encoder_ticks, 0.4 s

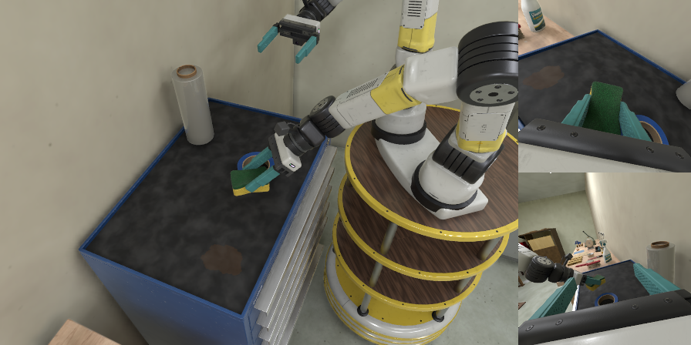R joints 42 -6 -9 135 76 84 44, 451 -236 266, 71 69 -13, 70 -72 1, 110. L joints 31 22 58 134 62 -37 114, 612 39 84, 76 -7 -65, -10 -100 0, 53. Camera 713 699 819, -13 -67 -73, -97 24 -5
2525,1985,1942,3581,2915,3005,2543,110,2400,2302,2704,3569,2754,1624,3344,53

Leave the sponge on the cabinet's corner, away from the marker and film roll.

2525,1985,1942,3581,2915,3005,2543,110,2262,2296,2747,3630,2842,1497,3423,51
